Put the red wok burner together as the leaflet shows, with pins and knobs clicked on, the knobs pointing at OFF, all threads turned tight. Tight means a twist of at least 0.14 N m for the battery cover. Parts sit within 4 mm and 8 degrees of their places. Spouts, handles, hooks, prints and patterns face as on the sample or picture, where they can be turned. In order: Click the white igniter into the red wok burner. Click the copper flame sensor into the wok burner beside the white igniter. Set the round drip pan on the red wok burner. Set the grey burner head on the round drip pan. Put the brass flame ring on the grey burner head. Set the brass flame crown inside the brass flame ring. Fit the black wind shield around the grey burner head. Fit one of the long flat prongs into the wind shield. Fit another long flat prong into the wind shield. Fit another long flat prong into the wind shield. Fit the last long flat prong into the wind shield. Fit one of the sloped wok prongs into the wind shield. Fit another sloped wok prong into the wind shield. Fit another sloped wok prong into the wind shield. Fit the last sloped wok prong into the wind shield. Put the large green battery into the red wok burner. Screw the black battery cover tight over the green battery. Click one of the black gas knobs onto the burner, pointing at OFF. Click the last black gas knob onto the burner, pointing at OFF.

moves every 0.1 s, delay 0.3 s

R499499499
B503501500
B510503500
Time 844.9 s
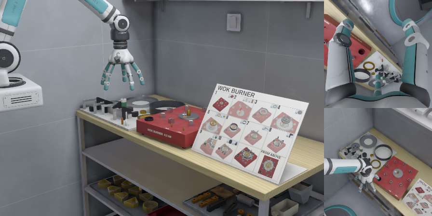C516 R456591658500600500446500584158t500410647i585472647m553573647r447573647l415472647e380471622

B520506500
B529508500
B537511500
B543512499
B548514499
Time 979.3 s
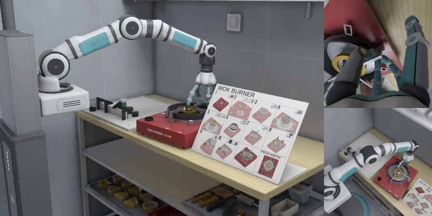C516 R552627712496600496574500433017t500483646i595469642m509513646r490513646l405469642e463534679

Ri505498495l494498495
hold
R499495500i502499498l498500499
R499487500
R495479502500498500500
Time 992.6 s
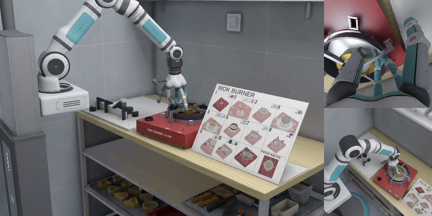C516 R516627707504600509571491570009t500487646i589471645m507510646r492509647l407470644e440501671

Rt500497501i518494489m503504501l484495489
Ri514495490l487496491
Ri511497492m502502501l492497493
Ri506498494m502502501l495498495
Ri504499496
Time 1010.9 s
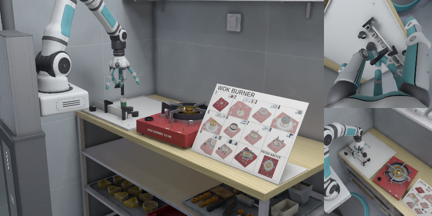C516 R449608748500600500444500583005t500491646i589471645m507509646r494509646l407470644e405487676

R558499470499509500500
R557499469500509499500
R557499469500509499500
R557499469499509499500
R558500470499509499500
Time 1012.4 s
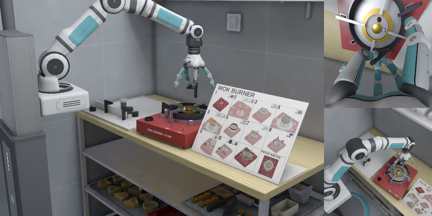C516 R543605701499600499490501600005t500491646i589471645m506509646r494509646l410471645e453513670

R512524494500501499500
R503518499
R499509500
R498502500
hold
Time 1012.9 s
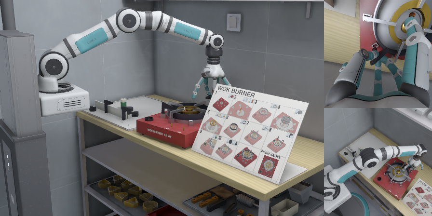C516 R559616692499600499498501600005t500491646i589471645m506509646r494509646l410471645e463527669

hold
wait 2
R498499500
hold
Rm493487491r508484489l501500501
R499498500
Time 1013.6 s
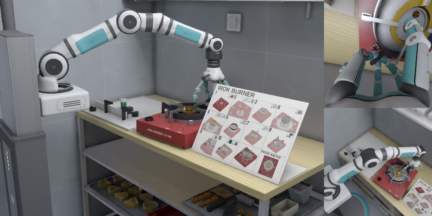C516 R558618693500600499498501600005t500491646i589471645m506509646r494509646l410471645e463527669

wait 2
R499500499
R498503499
R498504500500499500500
R499504500
R499504500
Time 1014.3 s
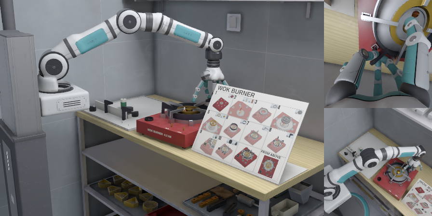C516 R558618693500600499498501600005t500491646i589471645m507509646r494509646l411471645e463527669

R499504499
R499504499
R499505499
R499505500
R499504500
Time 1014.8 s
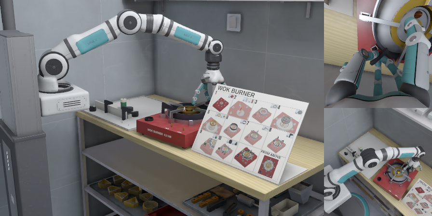C516 R558621693499600499497501600005t500491646i589471645m507509646r494509646l411471645e464528669

R499504500
R499504499
R499504499
hold
hold
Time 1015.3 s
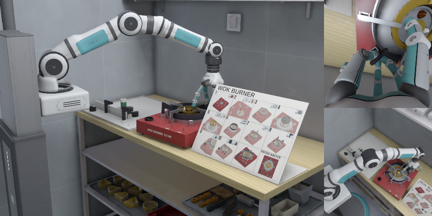C516 R558624693499600499497501600005t500491646i589471645m507509646r494509646l411471645e464529669

R499500500t500512493m495491494r505489493
Rt500503499m499498499r501497499
Rt500499500m500501500r500501500
Rm500501500
Rt500500499m501501499r499501499
Rt500500499
Rt500497499m502502499r498503499
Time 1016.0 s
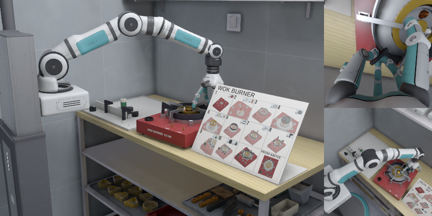C516 R558625693500600499497501600008t500489647i589471645m507511646r493510647l411471645e464530669

Rt500493500i510497495m503504501r496505500l490497495
Rt500493500i515495491m504505501l487496492
Rt500496501i518494488m502503501l483495489
Rm501501501r499501501l485495489
Ri510497492l488496491
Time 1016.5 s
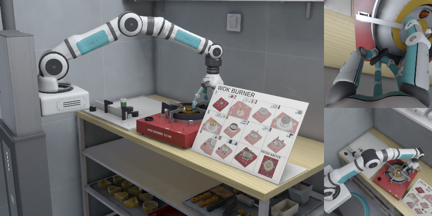C516 R558625693499600499497501600017t500484646i593470643m510513646r491513646l407470644e464530669

hold
Ri505498496l496499497
R499496500
R499489500
R497480500
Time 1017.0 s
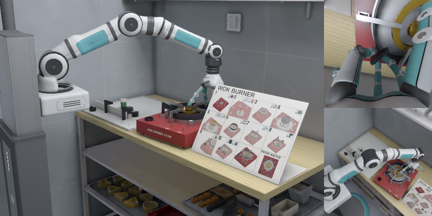C516 R558625693500600499497501600022t500481647i611464631m511515647r489515647l388464630e464530669

R492472502
R481469506500498500500
R463477513500495500500l498499498
R448487519500493500500
R441494522500492500500
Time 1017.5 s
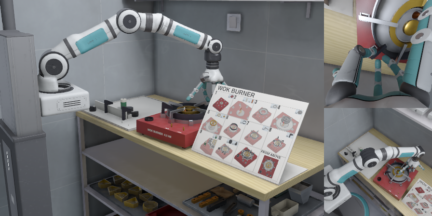C516 R556616694500600499496501600022t500481647i613463629m511515647r489515647l389464631e460522669

R440497523500491500500l500500499
R441498522500491501500
R441499522500491501500
R440499522500491501500
R440499522500492501500l500500501
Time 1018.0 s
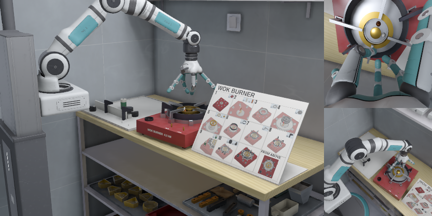C516 R527611705501600499482501598022t500481647i613463629m511515647r489515647l388464630e440501672

R441499521501492501500
R441499521501491501500l500500501
R441499522500491501500
R441500522500491501500
R442502521501492501500l499500499
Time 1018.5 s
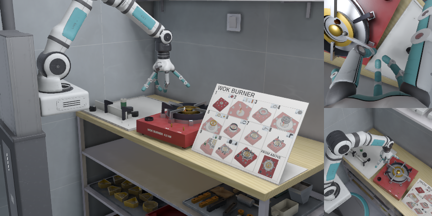C516 R495611717501600499467501594022t500481647i613463629m511515647r489515647l387463629e422491672

R443507520501492501500
R448518519501492501500
R456529516500492501500
R471535510500493501500l498499498
R485534505501495500500
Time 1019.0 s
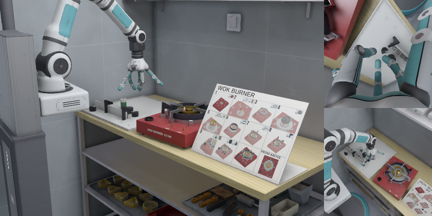C516 R464614729500600499452501588022t500481647i613463629m511515647r489515647l388464630e409486673

R494527501
R498517499501499500500l500500499
R499507499
hold
Rl497499497
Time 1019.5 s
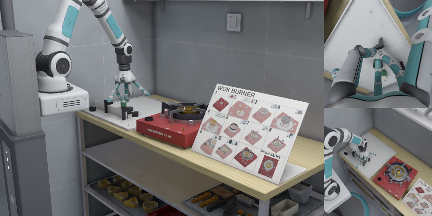C516 R453630734500600500444500583022t500481647i613463629m511515647r489515647l387463629e412490682

Rl496499496
Rl496499496
Rl496499496
R500500498
R501500497
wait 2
